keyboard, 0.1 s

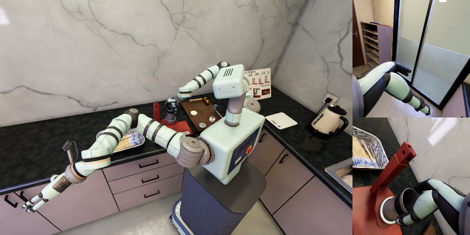R -2 698 919, 0 100 0, -77 0 64, 64, tips 13 1 105, 17 78 105, 3 78 105. L -393 522 250, -80 57 18, 22 0 97, 81, tips 13 10 103, 18 -89 104, 3 -90 105. Base. Camera 918, 3 64 77, 100 -5 0

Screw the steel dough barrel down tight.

-
